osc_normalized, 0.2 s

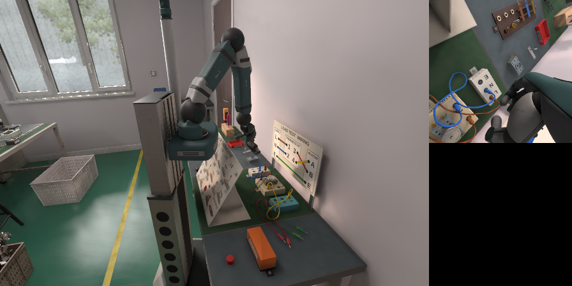R 368 183 966, 55 -33 -76, -14 87 -48, 12, tips 18 28 106, 18 66 108, 6 44 75. Base. Camera 234 -839 1491, -10 91 -40, 100 9 -4

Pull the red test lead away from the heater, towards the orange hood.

[-0.015, -0.314, 0.004, -0.298, 0.207, 0.297, 0.74, 0.000, 0.000, 0.000, 0.000, 0.000, 0.000, 0.000, 0.000, 0.000, 0.000, 0.000, 0.000]
